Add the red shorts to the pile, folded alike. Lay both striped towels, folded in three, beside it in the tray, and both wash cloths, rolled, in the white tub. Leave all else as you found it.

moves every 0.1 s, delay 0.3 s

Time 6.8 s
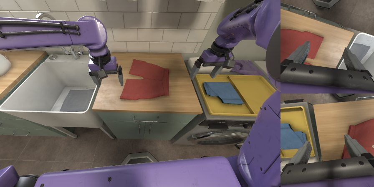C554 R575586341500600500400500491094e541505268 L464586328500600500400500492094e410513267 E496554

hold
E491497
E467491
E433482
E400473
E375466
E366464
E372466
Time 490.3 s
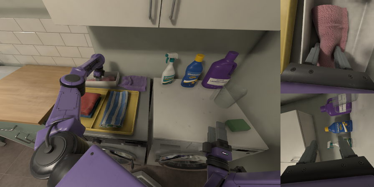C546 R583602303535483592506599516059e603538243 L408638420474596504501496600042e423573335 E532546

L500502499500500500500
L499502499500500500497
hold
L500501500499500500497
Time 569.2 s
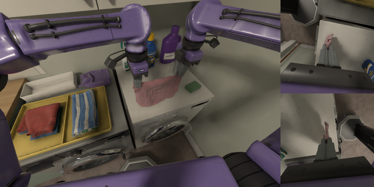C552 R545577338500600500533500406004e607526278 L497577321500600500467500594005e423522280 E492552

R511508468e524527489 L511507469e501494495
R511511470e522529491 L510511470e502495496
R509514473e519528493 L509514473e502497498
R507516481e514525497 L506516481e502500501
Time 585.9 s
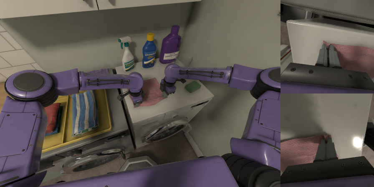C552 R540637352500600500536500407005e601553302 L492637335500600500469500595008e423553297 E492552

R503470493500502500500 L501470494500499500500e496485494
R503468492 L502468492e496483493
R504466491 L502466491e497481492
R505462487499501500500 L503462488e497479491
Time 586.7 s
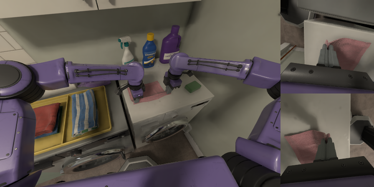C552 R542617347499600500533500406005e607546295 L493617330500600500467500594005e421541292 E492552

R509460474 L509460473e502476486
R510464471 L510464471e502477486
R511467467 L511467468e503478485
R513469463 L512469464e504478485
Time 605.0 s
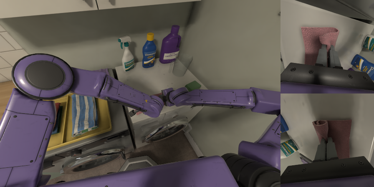C552 R533633348480582553528557423017e617560288 L501633336481582554472443577019e445538292 E492552

R503502489479500492515 L504502489479500492514
R503502487480500492500 L505502488480500492500
R504502486481500493500 L505502487481500493500
R504501486485500495500 L505502486486500495500
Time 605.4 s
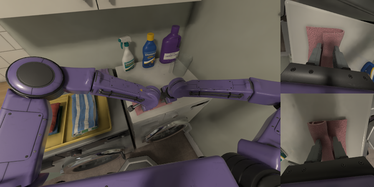C552 R535633345489595530533532411048e612554292 L502633333489595530467468589048e437542295 E492552

R505501486490500497500 L505502486490500497500e494509503
R505501487495500498500 L505501486
R505501488e505504496 L504501488497500499500
R503501492
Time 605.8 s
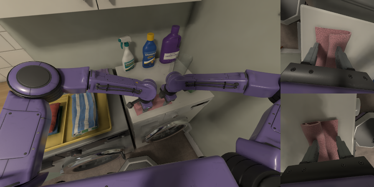C552 R536634340494599515534516407048e609551295 L504634328495599515466484593048e434546296 E492552

L501500496
hold
hold
R500497502500499500503 L501498501500499500503
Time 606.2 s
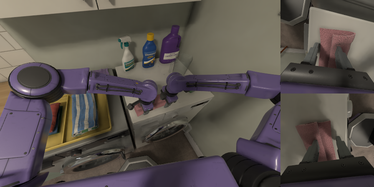C552 R537634338495599514534514407048e610552294 L504634326495599513466486593048e433547296 E492552

R499495504500498500505 L502495502501498500505
R498492508500496500500 L502493504501496500500
R497491512500495500508 L501491506500495500508
R495493515498495499500 L499493508498495500500
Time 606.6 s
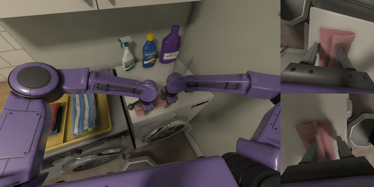C552 R537633338495599513535514407053e610552294 L505634326495599513465486593053e434546296 E492552

R494495517496496499514 L497495511496496498514
R492498519493498497500 L494498516493498497500
R491500520491499496505 L491500519491499496505
R492501516491500496500 L492502516491500496500
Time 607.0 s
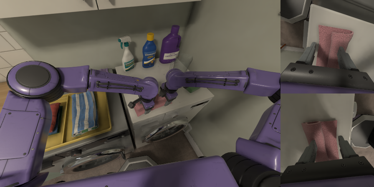C552 R535631343495599511540512409075e607550296 L505631328495599511460488591075e434546296 E492552

R494504510492500496500 L494504511492500496500
R497509504494500497500 L498509505494500497500e495518505
R499513502495500498496 L500513502495500498497e498516504
R500515501 L500515501496500498500e499515504
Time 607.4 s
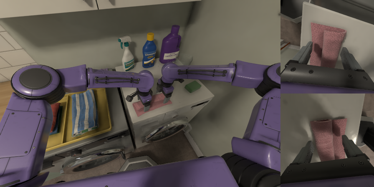C552 R533632348500600500541500409080e599549302 L502632334500600500459500591080e432550297 E492552

R500512501497500499488 L499513501497500499485
R499508503498500499500 L499508503498500499500
R498503504498500499488 L498504504498500499488
R497501506498500499500 L497501506
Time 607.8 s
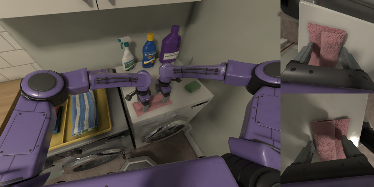C552 R533636349502600496541496409065e596551305 L502636334502600496459504591065e431555298 E492552

R496500508498500499493 L496500508498500499493
R496500508e492506506 L496500508
R496500508499500500495e493505505 L496500508498500499495
R497500508499500499500 L497500507
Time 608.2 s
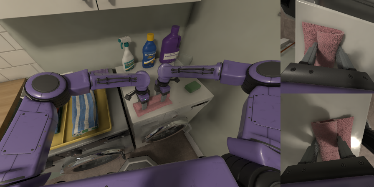C552 R532637351503600493541493409046e593551307 L501637336503600494459507591046e431557299 E492552

R497500507499500499495 L497500507499500499495
R496500507 L497500507499500499500
R496500507499500500495 L496500508499500499495
R496500508498500500500 L496500508
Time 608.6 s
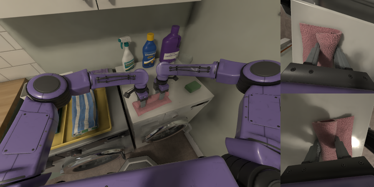C552 R531637353504600492541491409037e590552309 L500637339504600492459509591037e431558299 E492552

R497500508 L496500509499500500500
R496500509 L496500508
R496499509500500499497 L496500509499500500497
R495500510500500499496 L496500509499500500496
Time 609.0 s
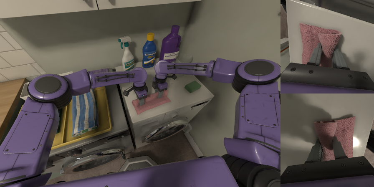C552 R529637356504599490541489409032e587553310 L499637342504599491459510591032e431559299 E492552

R495500510 L495500510
R496500509499500500500 L496500509
R497500508 L497500508
L498500505
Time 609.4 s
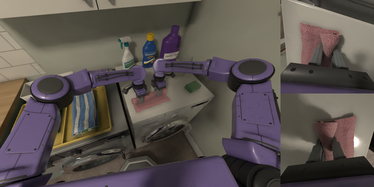C552 R528637359505599490541489409028e584553312 L497637345504599490459511591028e432560300 E492552

R499500502500500500503
L499500501500500500503
hold
R500500500500500500497
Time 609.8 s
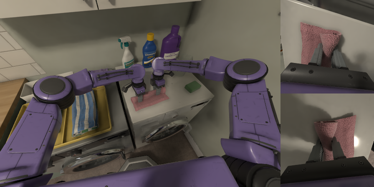C552 R527637361505599489541488409030e582554312 L497637346504599490459511591028e432561300 E492552

L500500499500500500497
hold
hold
hold
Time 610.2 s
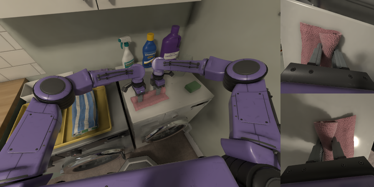C552 R527637361505599489541488409028e582554312 L497637346504599489459511591028e432561300 E492552

R500500499501500500513 L500499499501500500513
R501499498502500501532 L501499498501500500532
R501499497503500501500 L501499497503500501500
R502498497504500502500 L502499497503500501500
R504497498503500503500 L503499498503500501500e500498500
